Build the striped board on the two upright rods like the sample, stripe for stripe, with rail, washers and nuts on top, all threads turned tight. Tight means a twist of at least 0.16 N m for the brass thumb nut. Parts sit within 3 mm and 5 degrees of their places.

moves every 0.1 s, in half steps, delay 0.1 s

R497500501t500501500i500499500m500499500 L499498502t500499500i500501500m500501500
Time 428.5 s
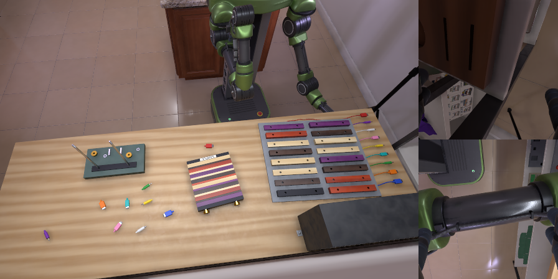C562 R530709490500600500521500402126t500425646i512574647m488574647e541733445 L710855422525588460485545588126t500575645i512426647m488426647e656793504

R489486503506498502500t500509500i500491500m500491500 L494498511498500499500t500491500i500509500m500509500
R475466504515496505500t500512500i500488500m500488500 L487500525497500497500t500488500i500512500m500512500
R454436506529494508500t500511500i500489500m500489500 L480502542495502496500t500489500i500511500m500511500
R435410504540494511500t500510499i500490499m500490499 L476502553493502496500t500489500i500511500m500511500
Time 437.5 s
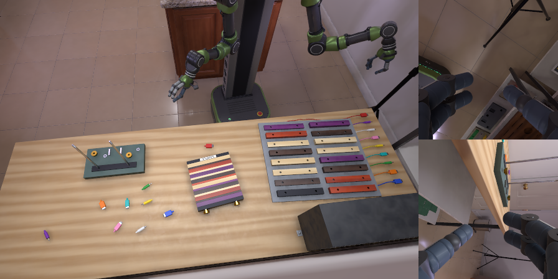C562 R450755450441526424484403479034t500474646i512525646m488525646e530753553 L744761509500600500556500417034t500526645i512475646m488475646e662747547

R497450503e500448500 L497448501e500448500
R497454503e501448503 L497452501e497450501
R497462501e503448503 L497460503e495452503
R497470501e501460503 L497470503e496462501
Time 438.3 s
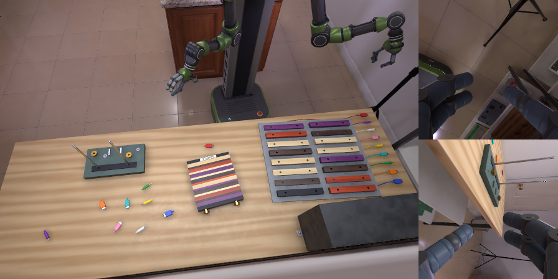C562 R450743450441526424484403479034t500474646i512525646m488525646e530739554 L744749509500600500556500417034t500526645i512475646m488475646e661733547

R497498501
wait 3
B502498498
B506492494
B512485489
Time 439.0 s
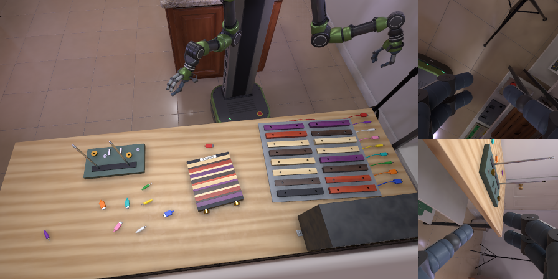C562 R450743450441526424484403479034t500474646i512525646m488525646e530739553 L743749509500600500556500417034t500526645i512475646m488475646e661733546

B518479484
B522472479
B526466475
B530461471
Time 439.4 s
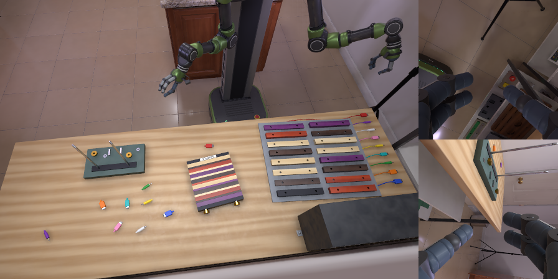C562 R438743447437526427484403480034t500474646i512525646m488525646e522739546 L734748492500600500552500415034t500526645i512475646m488475646e653733534

B534457467
B537453464
B539450462
B541447460
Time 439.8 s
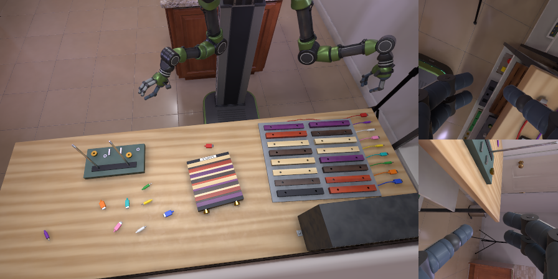C562 R407743442429526434481403482034t500474646i512525646m488525646e500739529 L706749453500600500542500409034t500526645i512475646m488475646e628733500

B542445458
B543444457
B543444458
B542445459
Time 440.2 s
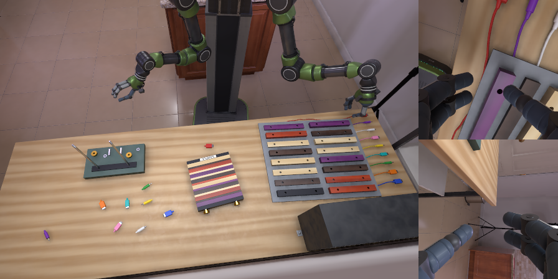C562 R372743440422526444479403484034t500474646i512525646m488525646e475739515 L670748413500600500530500405034t500526645i512475646m488475646e598733470

B541447460
B539449461
B537452463
B534457467
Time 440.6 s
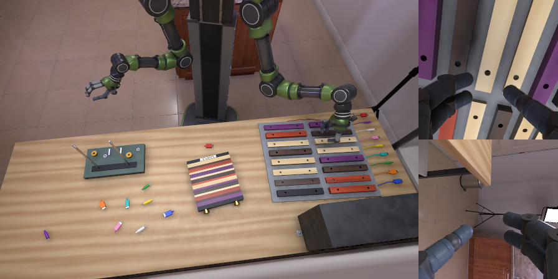C562 R343743442416526452478403487034t500474646i512525646m488525646e457739507 L637748384500600500520500402034t500526645i512475646m488475646e575733451

B531462471
B526467474
B522472478
B517478483
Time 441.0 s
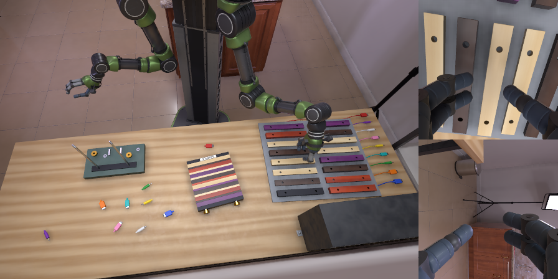C562 R318743447412526460476403489034t500474646i512525646m488525646e438739501 L605748362500600500511500401034t500526645i512475646m488475646e550733434

B513485489
B507491493
hold
hold
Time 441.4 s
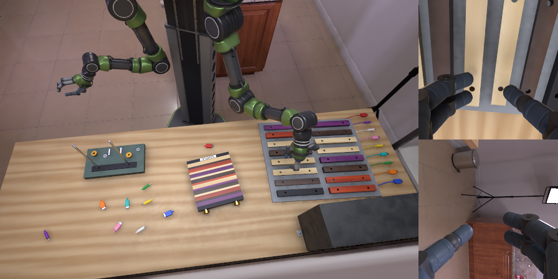C562 R307743449411526463476403490034t500474646i512525646m488525646e429739499 L591748353500600500507500400034t500526645i512475646m488475646e539733427

hold
hold
hold
hold
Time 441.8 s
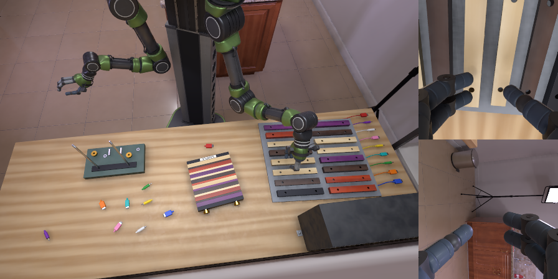C562 R308743450410526464476403490034t500474646i512525646m488525646e429739499 L592748353500600500507500400034t500526645i512475646m488475646e539733427

hold
hold
hold
L507520517
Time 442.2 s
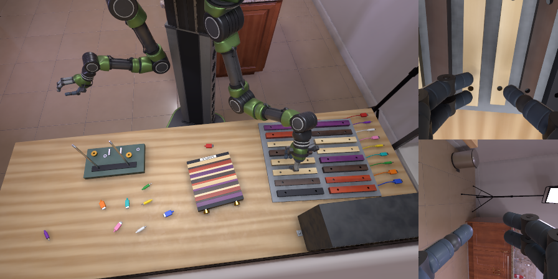C562 R308743449411526464476403490034t500474646i512525646m488525646e429739499 L591748353500600500507500400034t500526645i512475646m488475646e539733427

L513540530
L516552539
L519550538
L512542527
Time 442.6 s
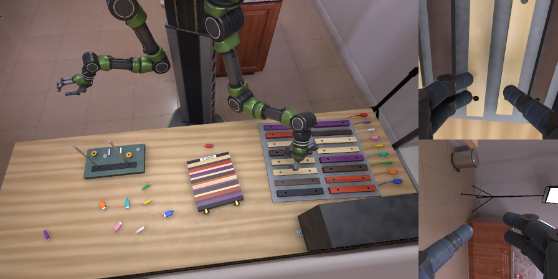C562 R308743449411526464476403490034t500474646i512525646m488525646e429739499 L593754357500600500507500400034t500526645i512475646m488475646e538735431

R499500502 L506536515
L501530504
L499528502
L499518502
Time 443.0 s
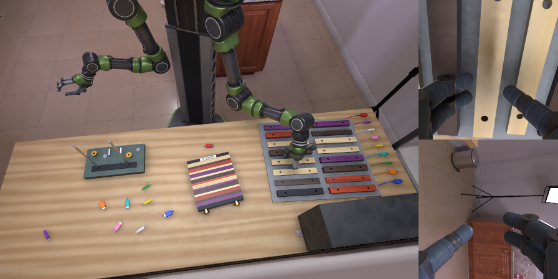C562 R308743449411526464476403490034t500474646i512525646m488525646e429739499 L595761360500600500507500400034t500526645i512475646m488475646e536736434

hold
hold
hold
hold
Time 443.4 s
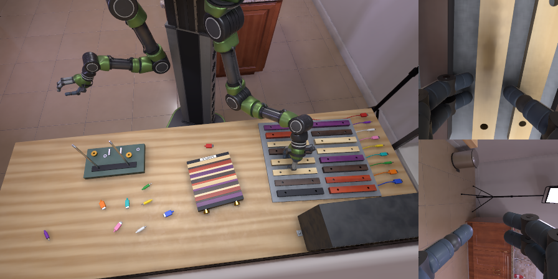C562 R308743449411526464476403490034t500474646i512525646m488525646e429739499 L595763360500600500507500400034t500526645i512475646m488475646e535736434

hold
Lt500496500i500504500m500505500
hold
Lt500496500i500504500
Lt500496500i500504500m500505500
Lt500501500i500504500
